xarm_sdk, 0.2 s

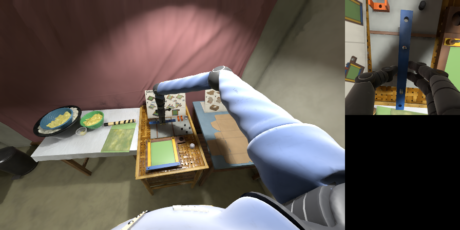R 866 -31 107, 2 0 -100, -100 1 -2, 19, tips 0 -21 176, 15 20 178, -15 20 179. Base. Camera 139 -17 936, 69 -11 -72, -16 -99 0
arm.set_servo_cartesian([865.9, -31.4, 107.5, -179.1, -0.1, -90.5])
arm.set_gripper_position(103)
arm.move_thumb(0.0, -21.0, 176.3)
arm.move_index(15.2, 20.1, 178.2)
arm.move_middle(-15.2, 20.0, 178.6)
base.move(0.0, 0.0, 0.0)

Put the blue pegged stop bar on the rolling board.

arm.set_servo_cartesian([817.1, -21.8, 106.1, -179.7, 0.0, -90.5])
arm.set_gripper_position(21)
arm.move_thumb(0.0, -6.7, 170.5)
arm.move_index(15.2, 8.2, 174.3)
arm.move_middle(-15.2, 7.8, 174.2)
